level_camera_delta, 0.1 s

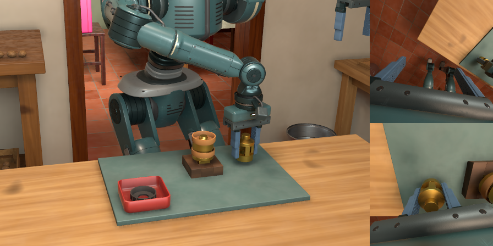R 166 563 1194, 0 100 0, -88 0 -47, 45. L 452 294 1368, 0 100 0, -80 0 -59, 110. Base. Camera 605, 1 38 92, 100 -3 0

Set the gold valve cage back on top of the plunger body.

R494462498500486500485 L500500501
